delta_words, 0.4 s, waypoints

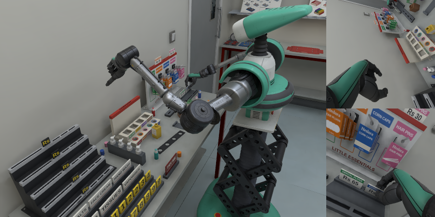R 166 804 1689, -37 93 -2, -81 -31 49, 0, tips 15 37 124, 24 52 125, 6 52 124, -10 40 63, -21 39 57. L -242 425 971, -69 72 10, -15 -1 -99, 24, tips 15 -20 124, 15 -74 126, 6 -43 74, -10 -40 66, -21 -39 59. Base. Camera 1675, -2 51 86, 100 3 0

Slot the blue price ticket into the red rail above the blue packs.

R up 3t501511496i498493497m500496498r500500495l500501497 L open 1t500500500i500500499m500499500r500500499l500500500 B500500500
